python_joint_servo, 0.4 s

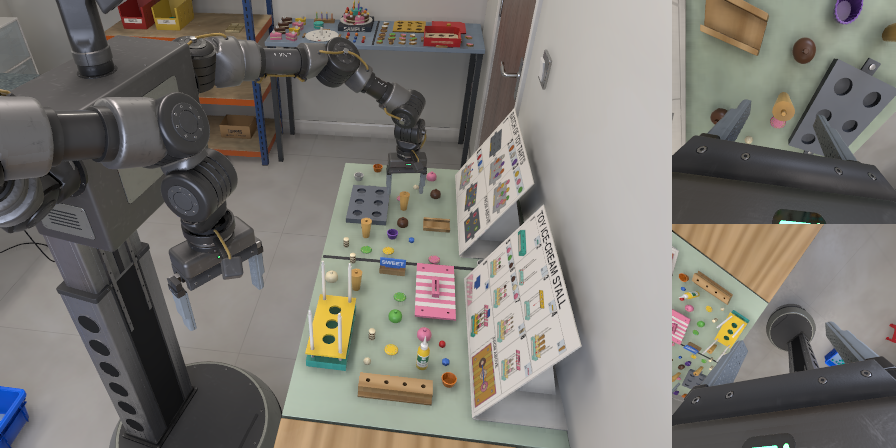R joints 139 36 -126 129 -63 27 -154, 415 -260 436, 0 0 -100, -47 -88 0, 110. L joints 77 52 -121 50 -51 19 27, 503 620 76, 0 0 -100, -94 -34 0, 88. Torso joints 857. Base. Camera 768 -727 1019, -27 74 -62, 94 33 -2
right.servo_j([2.431, 0.624, -2.201, 2.254, -1.091, 0.479, -2.694])
right.gripper.move(0.110)
left.servo_j([1.337, 0.909, -2.120, 0.871, -0.887, 0.328, 0.471])
left.gripper.move(0.088)
torso.move(0.857)
base.move(0.000, 0.000, 0.000)

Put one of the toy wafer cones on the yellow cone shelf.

right.servo_j([2.431, 0.625, -2.201, 2.255, -1.091, 0.478, -2.694])
left.servo_j([1.280, 0.874, -2.117, 0.803, -0.850, 0.354, 0.466])
left.gripper.move(0.049)
